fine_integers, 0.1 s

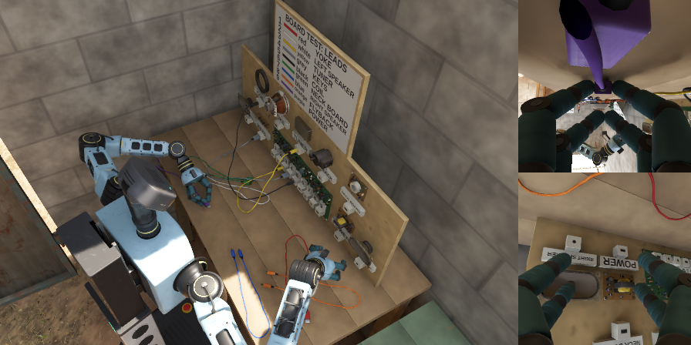R 434 -367 156, 71 13 -69, -17 98 0, 65, tips 19 -41 131, 19 41 131, -19 41 131, -19 -41 131. L 351 169 29, -8 -83 -56, 100 -9 0, 16, tips 19 15 131, 19 -18 131, -19 -7 132, -19 7 131. Base. Camera -174 -710 1318, 45 49 -75, 74 -68 0
43411,-36664,15581,-2030,23296,921,6531,1879,-4063,13071,1857,4088,13120,-1857,4076,13116,-1857,-4086,13101,35082,16920,2855,17175,15628,-9151,1597,1873,1458,13069,1857,-1758,13125,-1857,-729,13155,-1857,723,13128,0,0,0

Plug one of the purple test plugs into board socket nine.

43417,-36671,15572,-2029,23292,923,6526,1878,-4079,13071,1857,4068,13110,-1857,4105,13116,-1857,-4112,13102,35026,16902,3214,17175,15626,-9148,0,1873,-642,11969,1857,1542,11325,-1857,2271,11056,-1857,-2177,11128,-8,5,-2
